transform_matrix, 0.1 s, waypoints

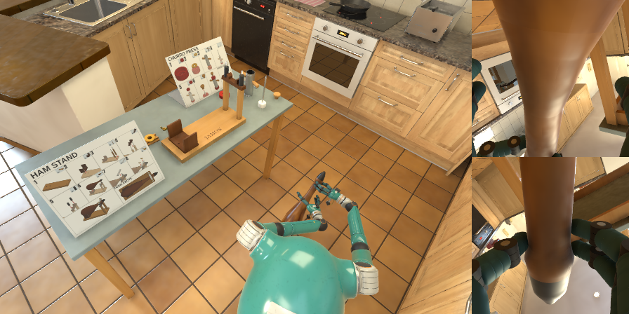R 780 -25 454, 37 93 4, -84 32 44, 35, tips 0 -27 145, 12 24 146, -12 26 147. L 732 8 356, 87 46 -20, -37 85 37, 125, tips 0 71 146, 12 -71 147, -12 -71 147. Base. Camera -343 161 1788, 63 21 -75, 37 -93 5
right matrix: -0.398 -0.839 0.371 0.780 0.194 0.318 0.928 -0.025 -0.897 0.442 0.036 0.454; gripper: 0.035; thumb: 0.000 -0.027 0.145; index: 0.012 0.024 0.146; middle: -0.012 0.026 0.147
left matrix: -0.336 -0.371 0.866 0.732 0.244 0.854 0.460 0.008 -0.910 0.366 -0.196 0.356; gripper: 0.125; thumb: 0.000 0.071 0.146; index: 0.012 -0.071 0.147; middle: -0.012 -0.071 0.147
base: 0.000 0.000 0.000

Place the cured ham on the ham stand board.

right matrix: -0.386 -0.845 0.371 0.778 0.195 0.318 0.928 -0.024 -0.902 0.431 0.042 0.455; gripper: 0.020; thumb: 0.000 -0.002 0.136; index: 0.012 0.006 0.140; middle: -0.012 0.006 0.141
left matrix: -0.336 -0.376 0.864 0.732 0.238 0.853 0.464 0.008 -0.911 0.361 -0.197 0.356; thumb: 0.000 0.072 0.146
